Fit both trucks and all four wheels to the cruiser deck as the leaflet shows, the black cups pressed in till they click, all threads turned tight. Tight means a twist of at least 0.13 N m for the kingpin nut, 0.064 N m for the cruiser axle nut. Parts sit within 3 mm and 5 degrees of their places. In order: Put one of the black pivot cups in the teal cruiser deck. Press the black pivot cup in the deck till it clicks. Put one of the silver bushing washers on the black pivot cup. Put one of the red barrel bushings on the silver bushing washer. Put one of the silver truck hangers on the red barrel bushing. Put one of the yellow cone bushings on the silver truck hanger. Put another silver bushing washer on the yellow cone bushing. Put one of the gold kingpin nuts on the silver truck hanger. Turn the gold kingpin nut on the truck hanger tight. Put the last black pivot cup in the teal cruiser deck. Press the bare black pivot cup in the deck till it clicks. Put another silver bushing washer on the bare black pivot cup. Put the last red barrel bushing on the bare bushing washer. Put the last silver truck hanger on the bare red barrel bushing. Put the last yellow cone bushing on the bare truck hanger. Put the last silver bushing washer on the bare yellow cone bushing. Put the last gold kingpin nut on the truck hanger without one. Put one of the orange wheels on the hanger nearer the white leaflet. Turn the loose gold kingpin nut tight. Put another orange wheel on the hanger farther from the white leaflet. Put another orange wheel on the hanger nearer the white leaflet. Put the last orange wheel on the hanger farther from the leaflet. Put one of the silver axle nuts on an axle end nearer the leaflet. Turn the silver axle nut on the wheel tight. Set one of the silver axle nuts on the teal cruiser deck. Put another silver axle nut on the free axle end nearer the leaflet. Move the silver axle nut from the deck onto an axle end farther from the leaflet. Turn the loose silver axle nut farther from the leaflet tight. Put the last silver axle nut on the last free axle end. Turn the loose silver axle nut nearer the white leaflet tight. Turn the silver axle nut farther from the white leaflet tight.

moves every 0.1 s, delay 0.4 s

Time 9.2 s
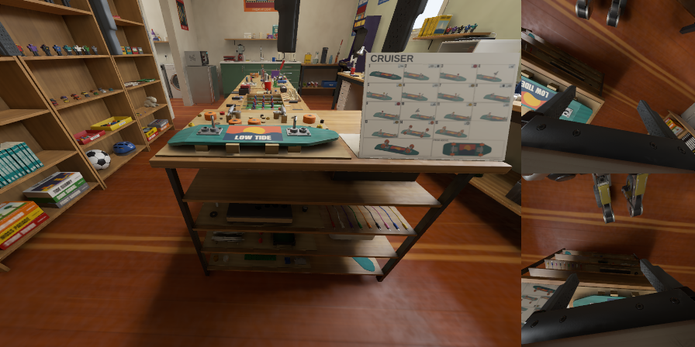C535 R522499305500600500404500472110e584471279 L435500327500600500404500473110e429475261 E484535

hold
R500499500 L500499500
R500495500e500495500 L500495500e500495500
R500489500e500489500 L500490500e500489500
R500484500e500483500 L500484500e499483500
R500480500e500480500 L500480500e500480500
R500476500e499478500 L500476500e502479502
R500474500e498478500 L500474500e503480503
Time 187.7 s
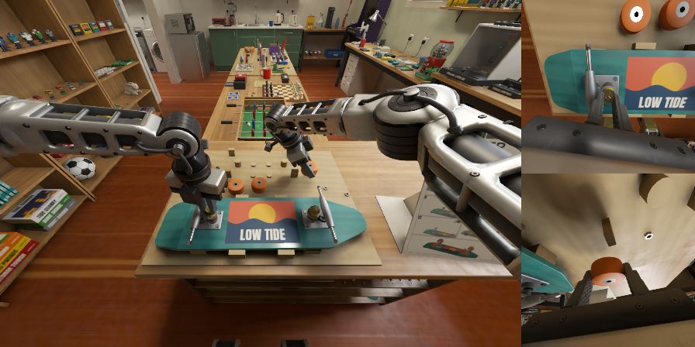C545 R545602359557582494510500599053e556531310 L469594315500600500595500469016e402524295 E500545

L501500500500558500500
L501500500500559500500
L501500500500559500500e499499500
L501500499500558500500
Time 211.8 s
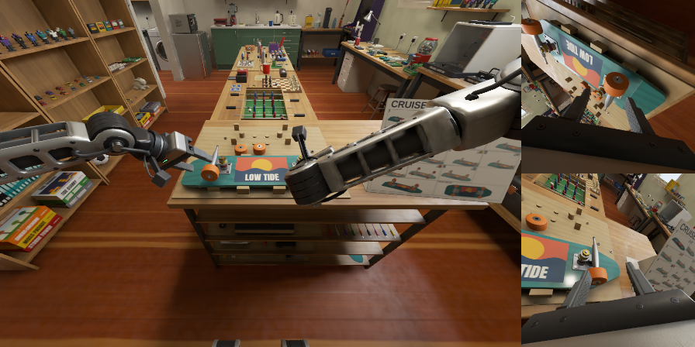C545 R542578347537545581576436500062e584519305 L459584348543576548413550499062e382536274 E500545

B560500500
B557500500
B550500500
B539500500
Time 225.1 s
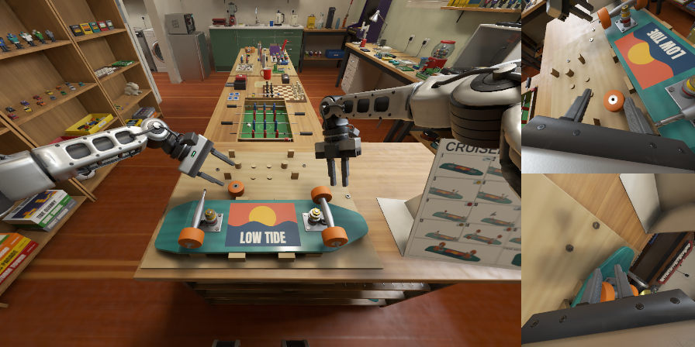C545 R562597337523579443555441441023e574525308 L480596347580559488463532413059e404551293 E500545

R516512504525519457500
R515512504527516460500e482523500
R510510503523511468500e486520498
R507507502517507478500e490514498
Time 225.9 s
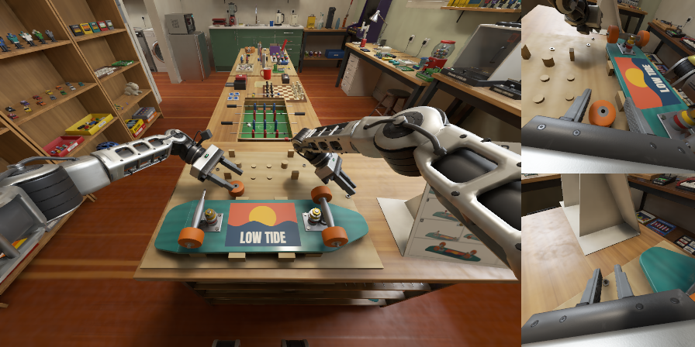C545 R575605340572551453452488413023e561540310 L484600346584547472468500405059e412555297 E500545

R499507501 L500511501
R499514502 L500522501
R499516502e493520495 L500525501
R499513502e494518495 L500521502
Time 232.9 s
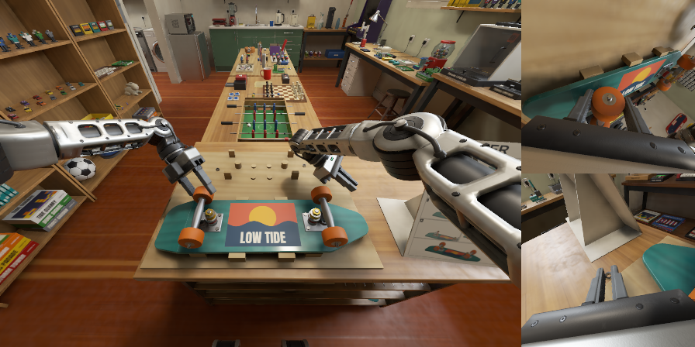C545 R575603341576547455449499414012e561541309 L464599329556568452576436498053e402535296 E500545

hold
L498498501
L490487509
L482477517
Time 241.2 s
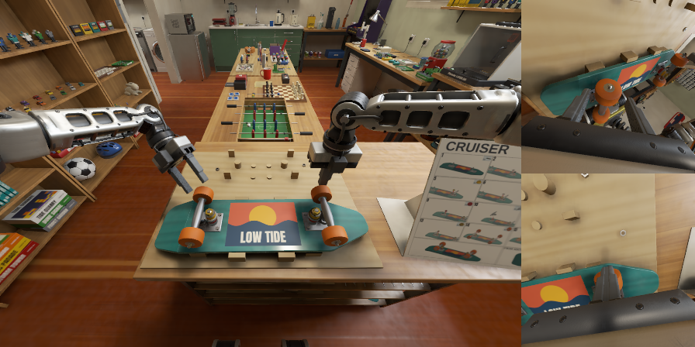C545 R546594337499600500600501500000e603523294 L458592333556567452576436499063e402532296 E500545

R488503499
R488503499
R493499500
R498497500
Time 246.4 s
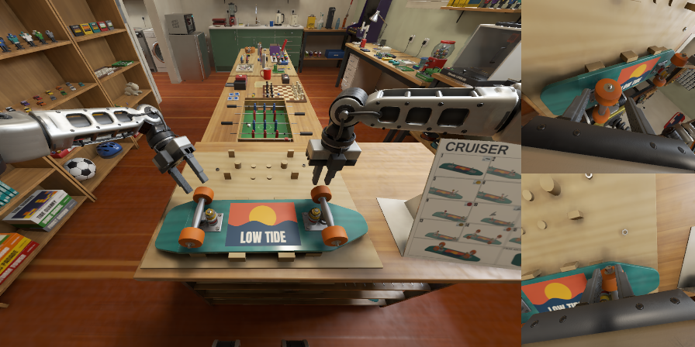C545 R545592336499600500600501500024e602523295 L458592333556567452576436499063e402532296 E500545

R503504500500500500476
R505507500
R504506500
R501504500
R500505500
R499506500
R495504500
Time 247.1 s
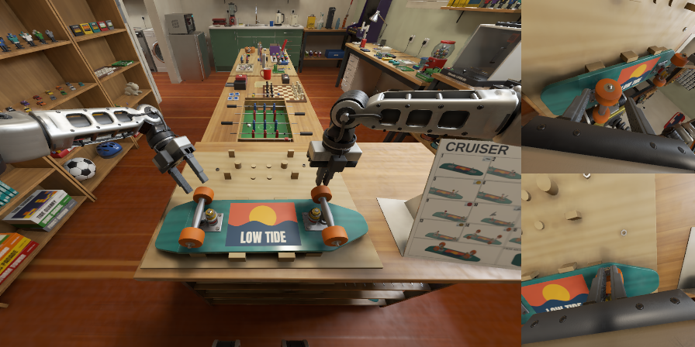C545 R546594336499600500600501500000e603524294 L458592333556567452576436499063e402532296 E500545

R491502500
R488502500
R488502500
R493499500500500500500
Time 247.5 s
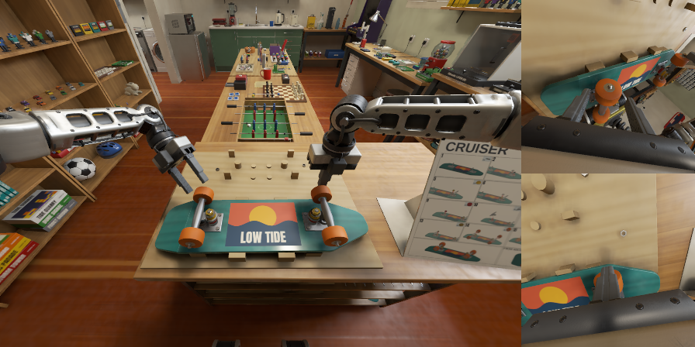C545 R546595337499600500600501500000e603524295 L458592333556567452576436499063e402532296 E500545

R499497500
R509496500
R515498500
R511503500
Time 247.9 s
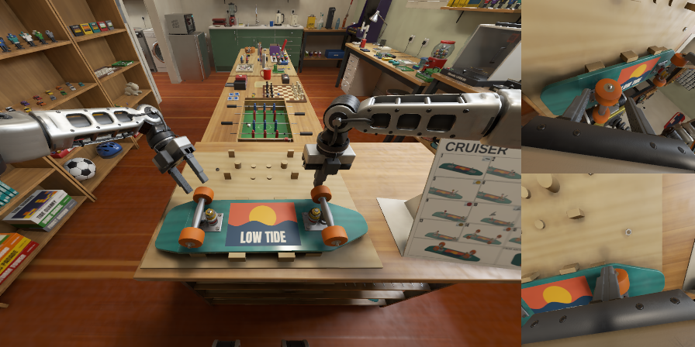C545 R542595337500600500600500500000e600524297 L458592333556567452576436499063e402533296 E500545

R503506500
R496504500e497498502
R491502500
R488502500
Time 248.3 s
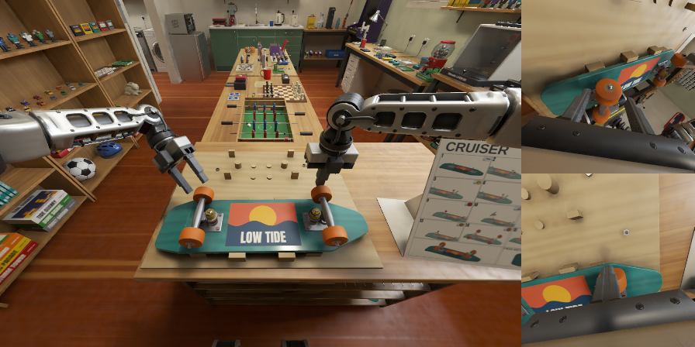C545 R546594337499600500600501500000e603524295 L458592333556567452576436499063e402532296 E500545

R488502500
R493499500
R498496500
R508497500
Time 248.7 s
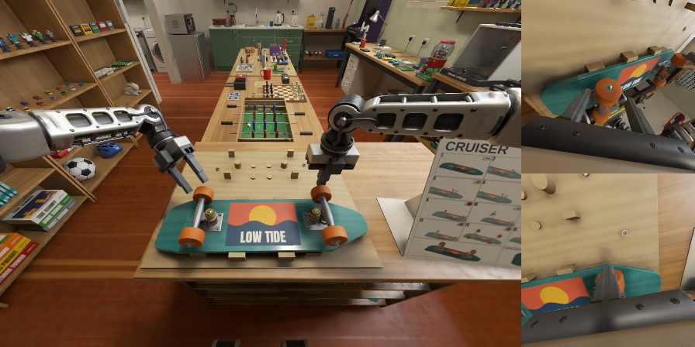C545 R545595337500600500600500500000e601524296 L458592333556567452576436499063e402532296 E500545

R515499500
R512503500
R503505501
R495504501
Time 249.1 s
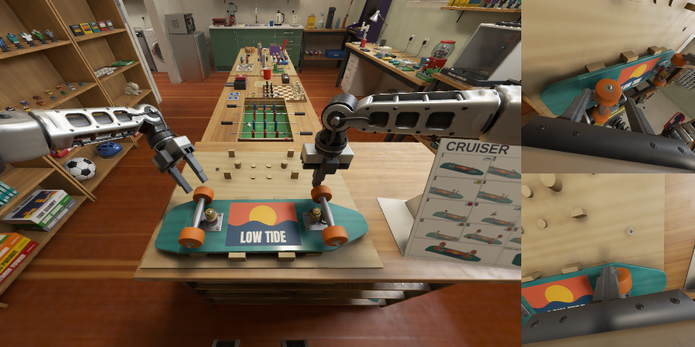C545 R542594336500600500600500500000e600523296 L458592333556567452576436499063e402532296 E500545

R491503500
R488502500
R488502500
R493499500
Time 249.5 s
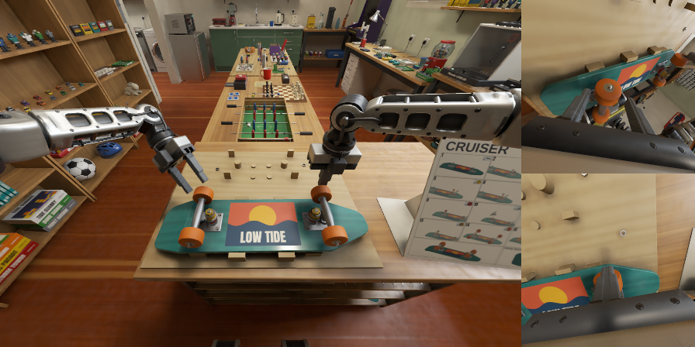C545 R546595336499600500600501500000e603524295 L458592333556567452576436499063e402532296 E500545

R499496500
R509496500
R515499500
R512504500
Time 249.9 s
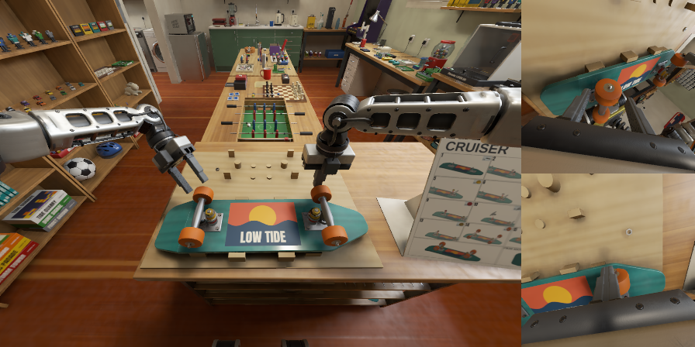C545 R542595337500600500600500500000e600524297 L458592333556567452576436499063e402532296 E500545

R503506500
R495504500
R490503500
R488502500
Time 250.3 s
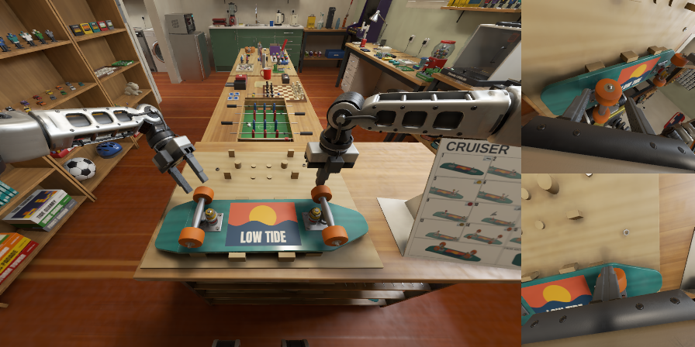C545 R545594337499600500600501500000e602524295 L458592333556567452576436499063e402532296 E500545

R488502500
R493499500
R499496500
R509496500
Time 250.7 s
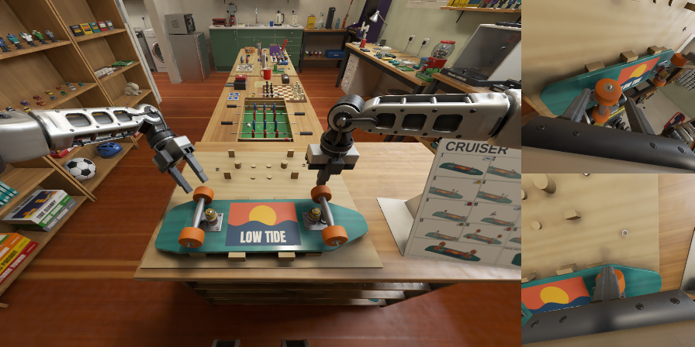C545 R544595337500600500600500500000e601524296 L458592333556567452576436499063e402532296 E500545

R515499500
R511503500
R503506500
R495505500
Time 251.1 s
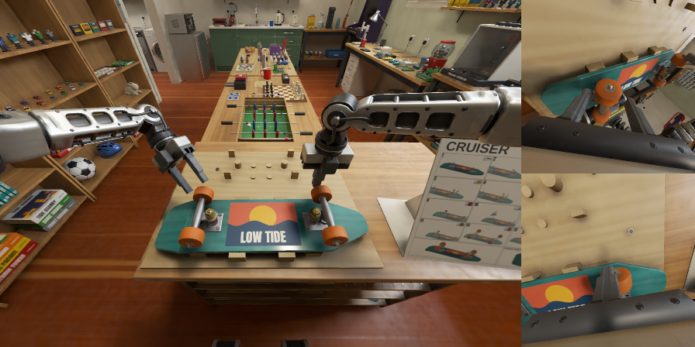C545 R542594336500600500600500500000e601524296 L458592333556567452576436499063e402532296 E500545

R491503500
R489502501e490497507
R488502500
R492499500
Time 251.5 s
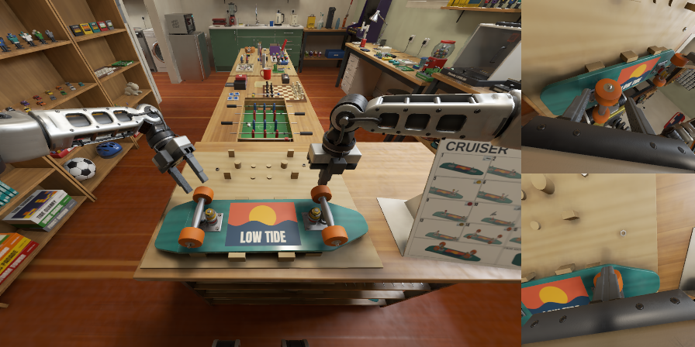C545 R546595336499600500600501500000e603524295 L458592333556567452576436499063e402532296 E500545

R499495501500500500524
R506491501
R510490500
R507493500
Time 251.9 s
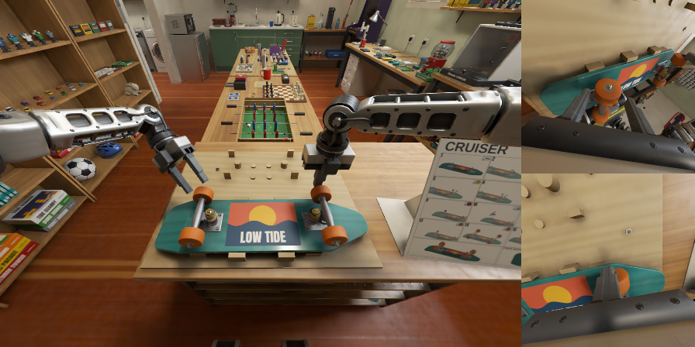C545 R542595336500600500600500500000e600524297 L458592333556567452576436499063e402532296 E500545

hold
hold
hold
hold
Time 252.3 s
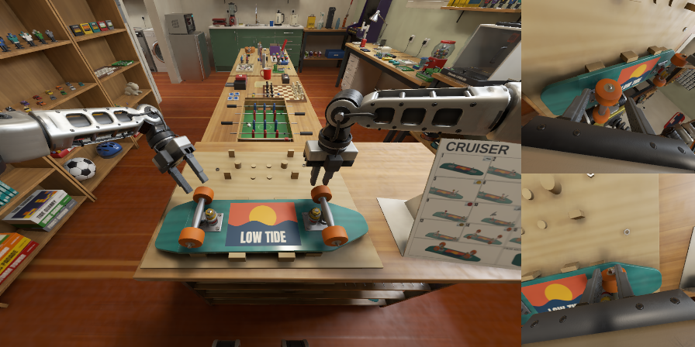C545 R544592336500600500600500500024e601522295 L458592333556567452576436499063e402532296 E500545

hold
R503504500500500500476
R506508499
R505507499
R501504500
R500504501
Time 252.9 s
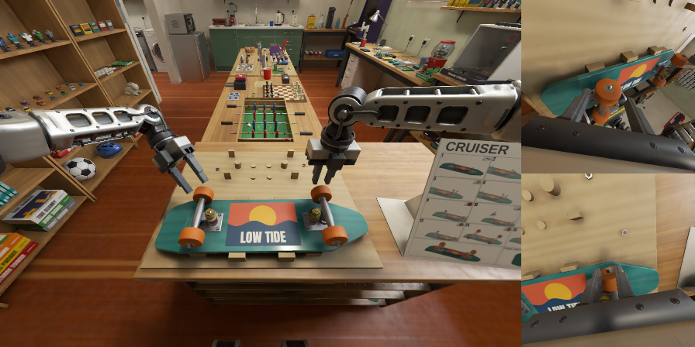C545 R545592337500600500600500500024e602522295 L458592333556567452576436499063e402532296 E500545

R499506500
R495504500
R490503499
R488503500
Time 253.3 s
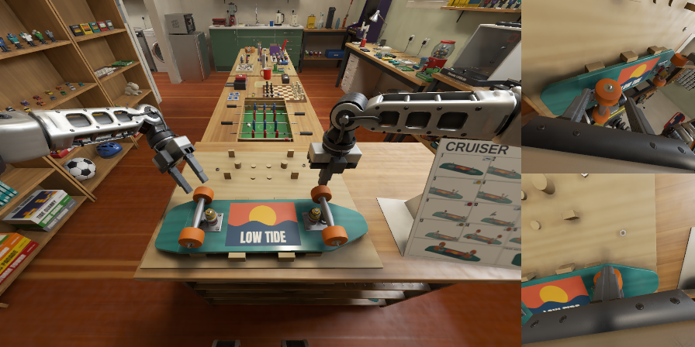C545 R546595336500600500600500500000e603524295 L458592333556567452576436499063e402532296 E500545

R488502499
R493499500500500501500
R499496500
R509496500
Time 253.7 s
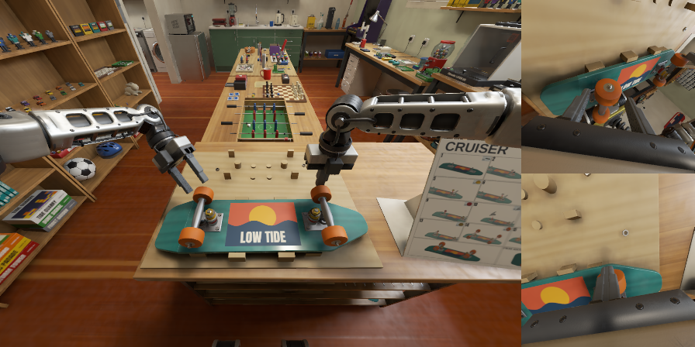C545 R544595337500600500600500500000e601524296 L458592333556567452576436499063e402532296 E500545

R515499500
R512504500
R504506500
R495504500
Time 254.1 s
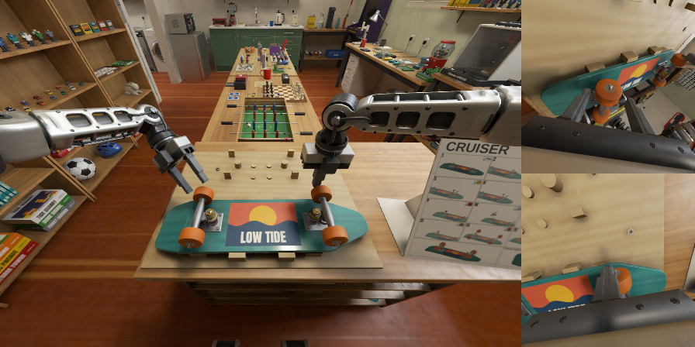C545 R542594336500600500600500500000e600524297 L458592333556567452576436499063e402532296 E500545

R490502500
R492499500
R497496500500500500524
R501492500
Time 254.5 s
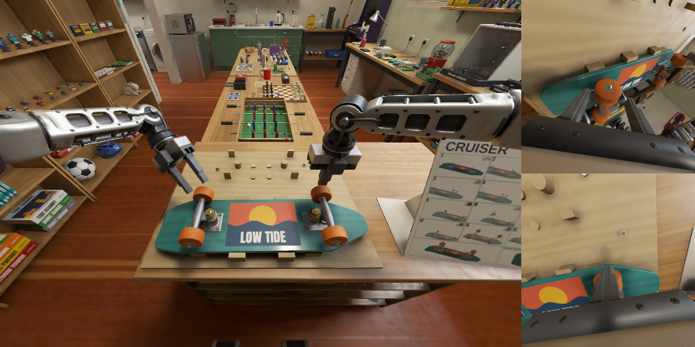C545 R546595337499600500600501500000e603524295 L458592333556567452576436499063e402532296 E500545

R503489500
R502493500
hold
hold
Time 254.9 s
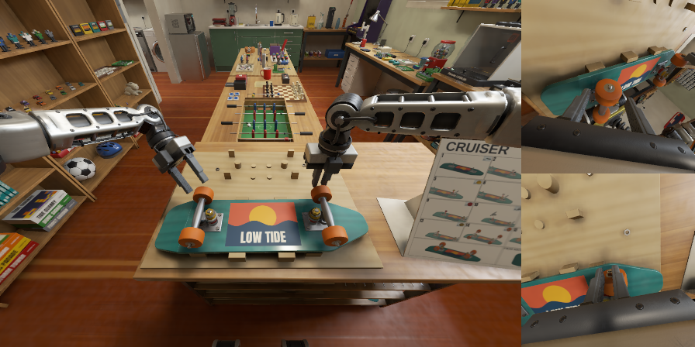C545 R544593336500600500600500500024e602523295 L458592333556567452576436499063e402532296 E500545

R501506500500500508496
R501511500500500515500
R501512500500500511500
R499509500500500504500
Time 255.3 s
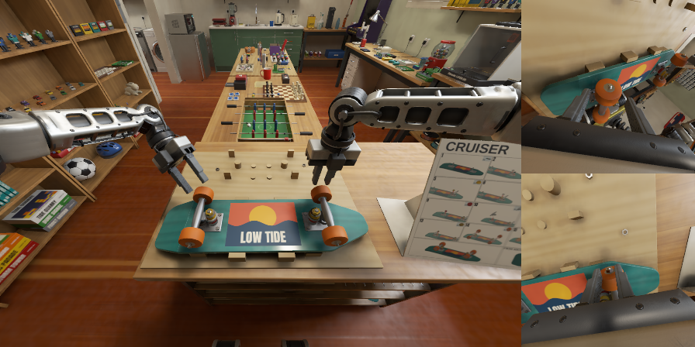C545 R544592336500600500600500500024e602523295 L458592333556567452576436499063e402532296 E500545

R498508501
R499508500
R500506500
R500502500500500500480
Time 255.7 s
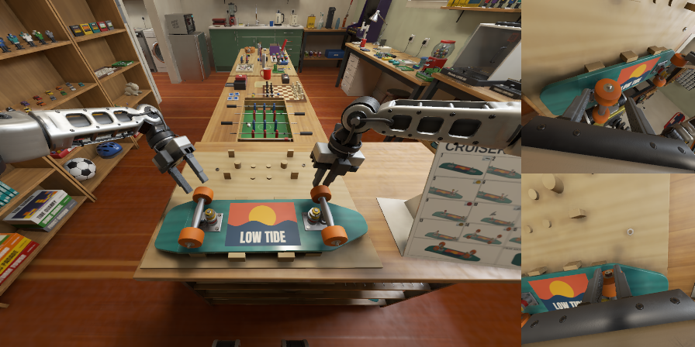C545 R544596336485599500599515500020e607527291 L458592333556567452576436499063e402532296 E500545

hold
hold
hold
R500500500500500498500
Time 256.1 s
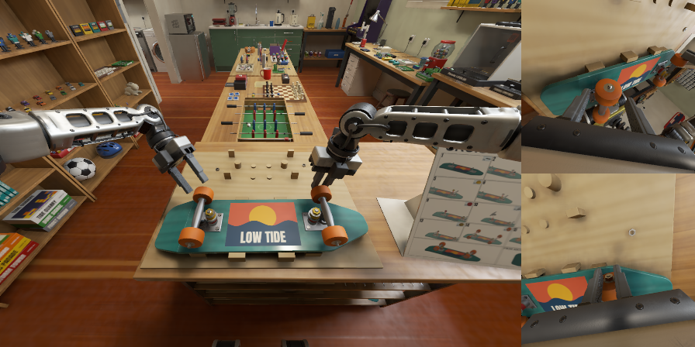C545 R544598337485599500599515500012e607528292 L458592333556567452576436499063e402532296 E500545

R500500500500500487500e483488513
R501500500500500476500
R501500500500500471500
R501499500500500472500
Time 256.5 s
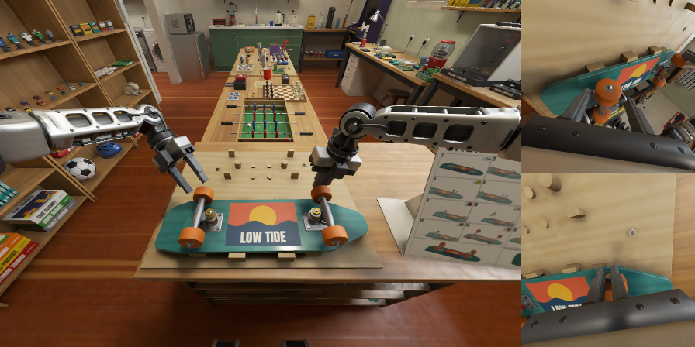C545 R544598337485599500599515500012e607528292 L458592333556567452576436499063e402532296 E500545

R501499500500500483500
R500499500500500494500
hold
hold
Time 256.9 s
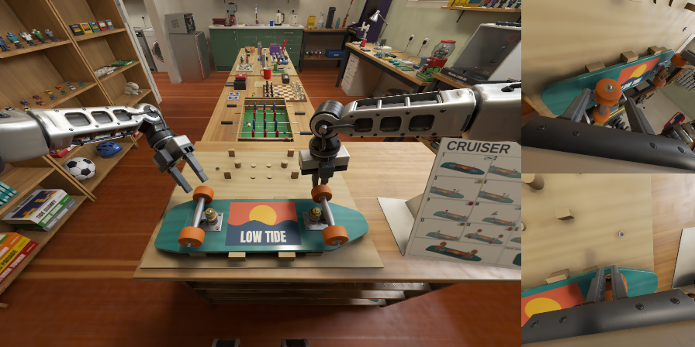C545 R545598337525597500597475501012e590521302 L458592333556567452576436499063e402532296 E500545

hold
L500500500
hold
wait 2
R500498500500500488500
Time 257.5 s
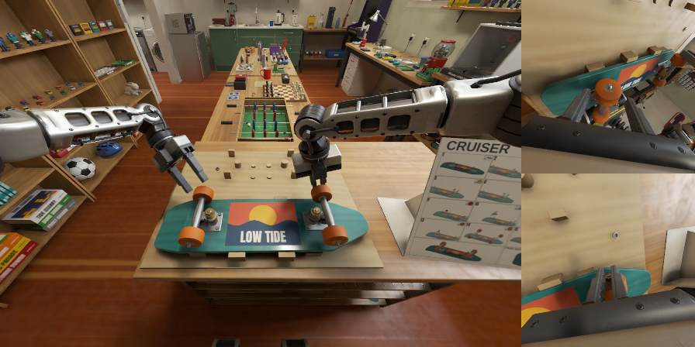C545 R545598336530595500595470501012e588521303 L458592333556567452576436499063e402532296 E500545

R501498500500500475500
R501498500500500469500
R500498500500500472500
R499498500501500483500
R499498500
hold
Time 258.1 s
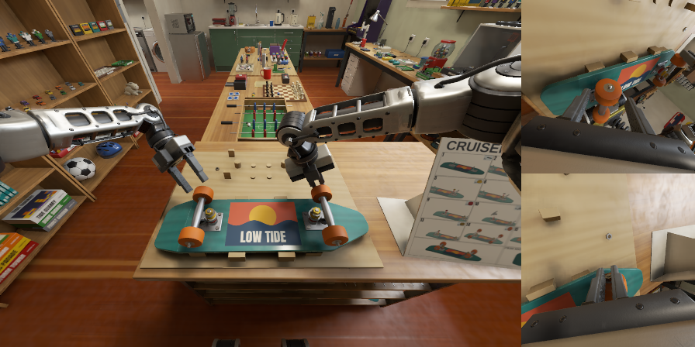C545 R546598336557582500582443501012e573522308 L458592333556567452576436499063e402532296 E500545

hold
hold
R499498500500500496500
R500498500500500492500
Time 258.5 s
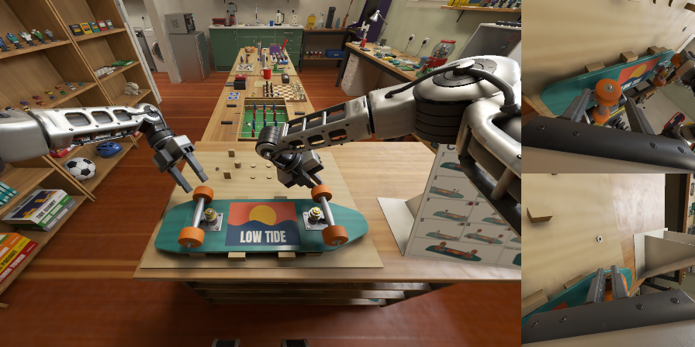C545 R546597336569573501573431500012e565523309 L458592333556567452576436499063e402532296 E500545

R500498500500500490500
R500498500500500491500
R499498500500500494500
hold
hold
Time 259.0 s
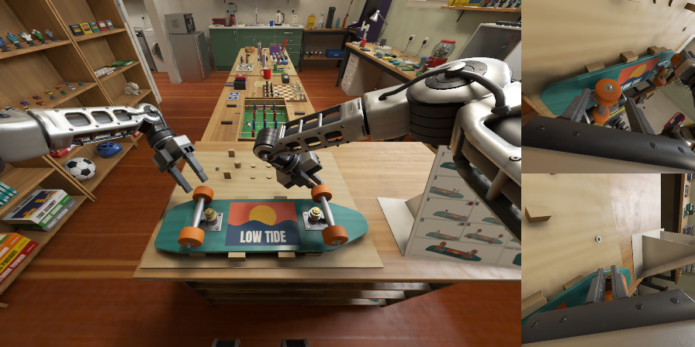C545 R546597336574568500568426500012e561525310 L458592333556567452576436499063e402532296 E500545

R499499500500500500510
hold
hold
hold
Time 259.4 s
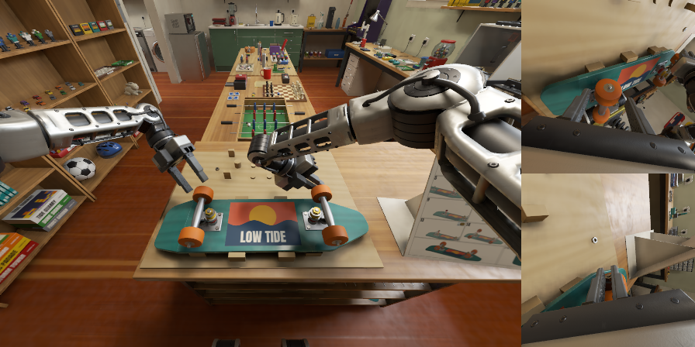C545 R546597336578562500562422500012e559526310 L458592333556567452576436499063e402532296 E500545

R499500499
R494495499
R489490500500500502503
R492492500500500512500
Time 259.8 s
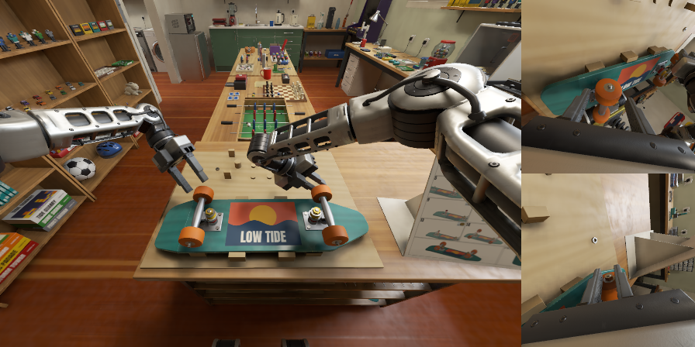C545 R545597337578562500562422500022e559525310 L458592333556567452576436499063e402532296 E500545

R499496500500500523500
R504498500500501529500
R504497500499500531500
R503496500499500531500
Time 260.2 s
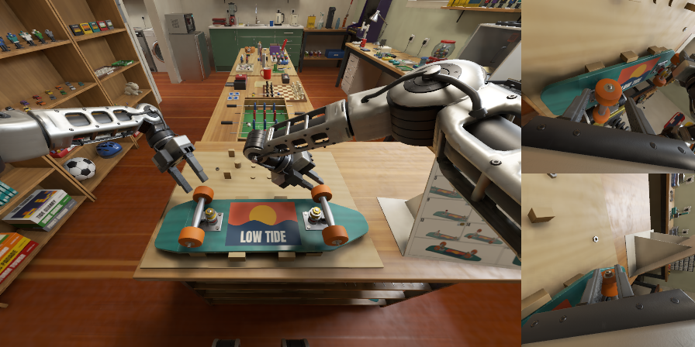C545 R542594336576565501565424501025e558524310 L458592333556567452576435499063e402532296 E500545

R502495500500500530500
R502495500500500530500
R502495500500500527500
R501496500500500517500
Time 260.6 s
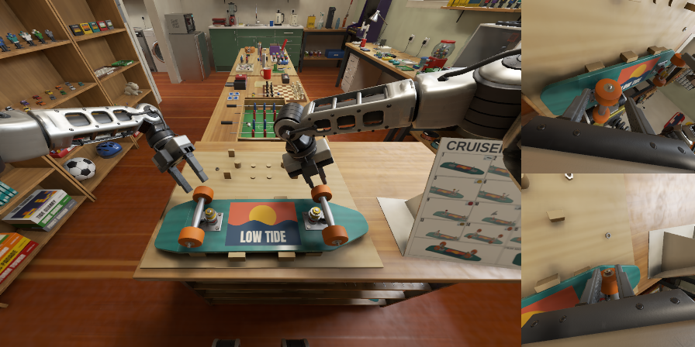C545 R544593336542591500591458501025e578519306 L458592333556567452576435499063e402532296 E500545

R500499500
hold
hold
hold
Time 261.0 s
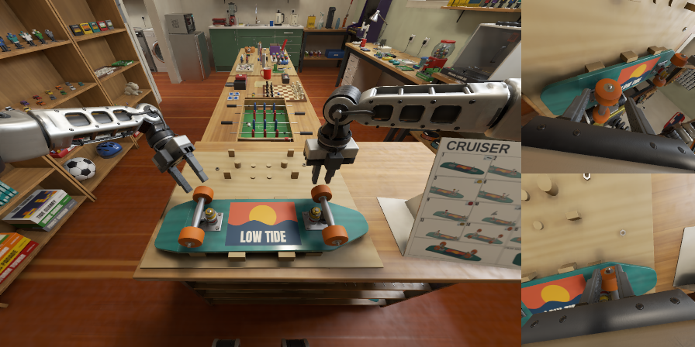C545 R544591336500600500600500501025e602522295 L458592333556567452576436499063e402532296 E500545

hold
hold
R501501500e500498500
Re500498500
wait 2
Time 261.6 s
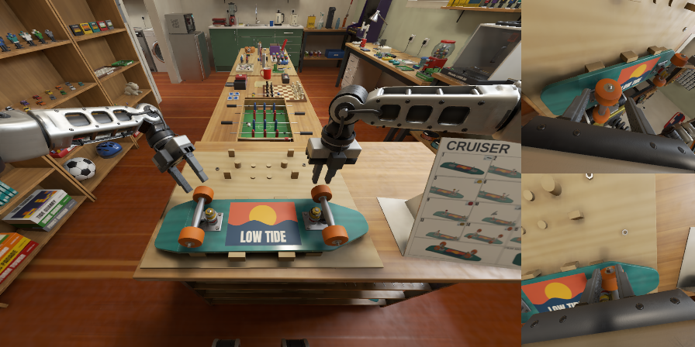C545 R544591336500600500600500501025e602523295 L458592333556567452576436499063e402532296 E500545

hold
R501506500500500510495
R501511500500500517500
R501512499500501513500
R499510500
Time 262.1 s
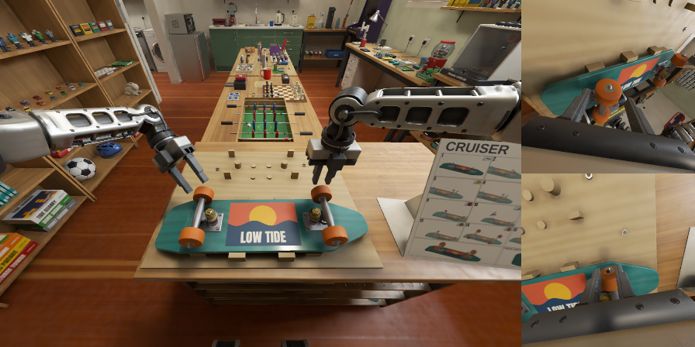C545 R545592336500600500600500501025e602523295 L458592333556567452576436499063e402532296 E500545

R497509500
R498508500
R500505500
R500501500500500500480
